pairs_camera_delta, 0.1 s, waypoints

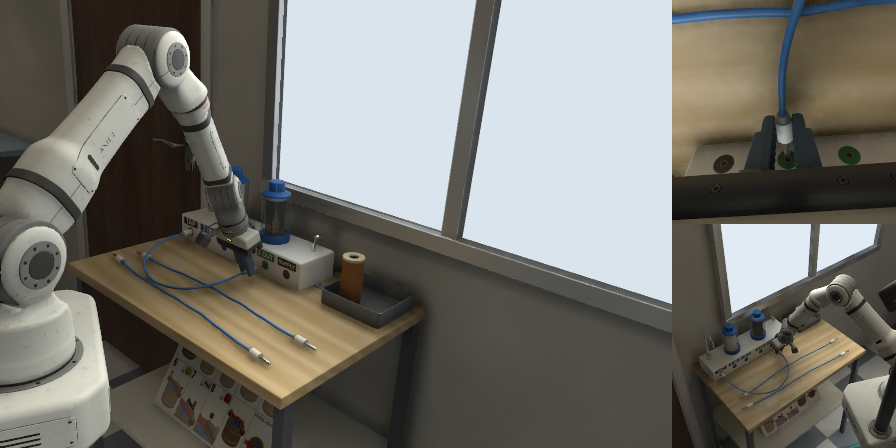R -217 111 1377, 14 81 56, -77 -27 58, 14. Camera 616, 8 -94 -33

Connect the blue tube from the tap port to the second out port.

position x=+16 y=-7 z=+19 rotation rx=+0.2 ry=+0.6 rz=-0.1 grip=-14
